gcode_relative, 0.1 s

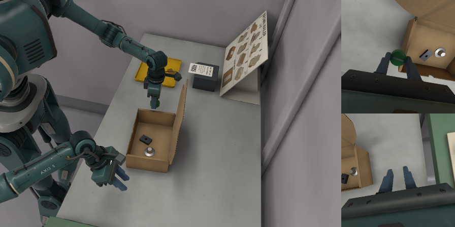R 430 -281 128, 53 -1 -85, -2 -100 -1, 26. L 481 116 111, 1 -1 -100, -3 -100 1, 38. Base. Camera 552 -803 1016, 0 69 -72, 99 9 8

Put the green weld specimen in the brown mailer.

T2 G91 G1 X8.4 Y-24.9 Z-3.3 A0.0 B0.0 C0.0 S0.0
